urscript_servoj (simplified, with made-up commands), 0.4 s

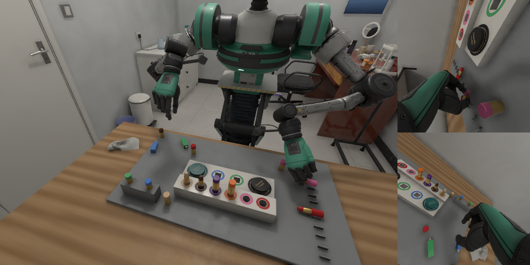R joints 20 48 -14 136 36 -94 40, 428 -219 972, 0 0 -100, 100 1 0, 18, tips 15 24 124, 15 70 125, 6 43 75, -10 40 66, -21 39 59. L joints 45 50 -70 117 7 -93 51, 452 244 821, -1 54 -84, -100 0 2, 2, tips 15 -35 124, 16 -60 125, 7 -44 67, -9 -40 59, -21 -39 54. Torso joints 273. Base. Camera 928 51 1292, -77 -26 -59, -32 95 0
right: servoj([0.3551, 0.8455, -0.2379, 2.3769, 0.6319, -1.6479, 0.7000])
right: rq_move(208)
right: set_thumb([0.015, 0.024, 0.124])
right: set_index([0.015, 0.070, 0.125])
right: set_middle([0.006, 0.043, 0.075])
right: set_ring([-0.010, 0.040, 0.066])
right: set_little([-0.021, 0.039, 0.059])
left: servoj([0.7839, 0.8808, -1.2198, 2.0387, 0.1252, -1.6180, 0.8980])
left: rq_move(249)
left: set_thumb([0.015, -0.035, 0.124])
left: set_index([0.016, -0.060, 0.125])
left: set_middle([0.007, -0.044, 0.067])
left: set_ring([-0.009, -0.040, 0.059])
left: set_little([-0.021, -0.039, 0.054])
set_torso([0.273])
set_base([0.000, 0.000, 0.0000])

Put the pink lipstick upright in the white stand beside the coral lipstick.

right: rq_move(207)
right: set_ring([-0.010, 0.040, 0.067])
left: servoj([0.8302, 0.8956, -1.0415, 2.0317, 0.4390, -1.4639, 0.8347])
left: rq_move(255)
left: set_thumb([0.016, -0.045, 0.121])
left: set_index([0.017, -0.051, 0.122])
left: set_middle([0.007, -0.044, 0.064])
left: set_ring([-0.009, -0.041, 0.057])
left: set_little([-0.021, -0.040, 0.052])
set_base([0.000, 0.000, 0.0003])
